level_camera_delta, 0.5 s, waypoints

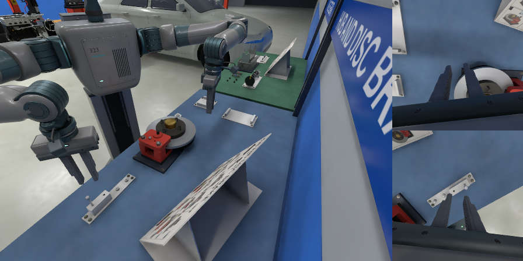R -313 451 336, 0 100 0, -94 0 -35, 27. L 72 428 706, 0 100 0, -30 0 -96, 29. Base. Camera 607, 1 62 79, 100 -2 0

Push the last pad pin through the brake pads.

R484519475499507500500 L500500500500500500499 B500500500
